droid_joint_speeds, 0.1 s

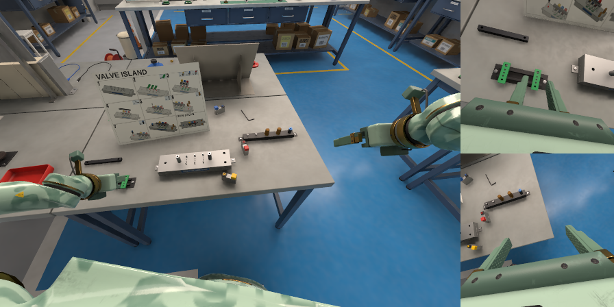R joints 63 67 -57 120 84 -83 -116, 511 -297 241, 54 12 -83, 20 -98 -1, 110. L joints 35 89 -76 123 22 -51 -72, 378 453 73, 59 17 -79, 27 -96 -1, 36. Torso joints 352. Base. Camera 136 11 601, 61 9 -78, 15 -99 0

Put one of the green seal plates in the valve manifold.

[0.00, 0.00, 0.00, 0.00, 0.00, 0.00, 0.00, 0.00, -0.05, -0.09, -0.03, -0.13, -0.14, 0.09, 0.01, 0.67, 0.000, 0.000, 0.000, 0.00]
